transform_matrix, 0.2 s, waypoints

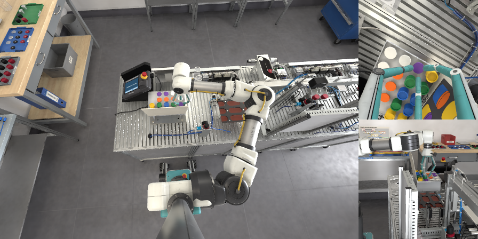R 558 -53 126, 0 0 -100, -100 1 0, 28, tips 0 -21 200, 18 10 199, -17 10 200. Camera 107 -10 978, 36 -3 -93, -8 -100 0
matrix: -0.009 -1.000 -0.001 0.558 -1.000 0.009 0.000 -0.053 0.000 0.001 -1.000 0.126; gripper: 0.028; thumb: 0.000 -0.021 0.200; index: 0.018 0.010 0.199; middle: -0.017 0.010 0.200

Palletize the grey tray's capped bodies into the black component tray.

matrix: -0.009 -1.000 -0.001 0.558 -1.000 0.009 0.000 -0.053 0.000 0.001 -1.000 0.114; index: 0.018 0.011 0.200
